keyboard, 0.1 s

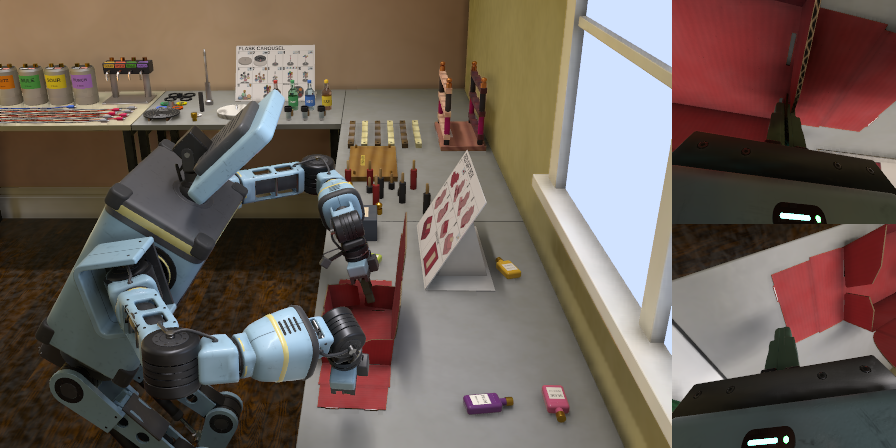R 5 925 1213, 5 91 41, 12 -42 90, 0. L 69 970 1651, 27 96 -4, 14 0 99, 2. Base. Camera 1010, -1 42 91, 100 2 0

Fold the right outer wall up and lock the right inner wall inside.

L> a1 l1 x2
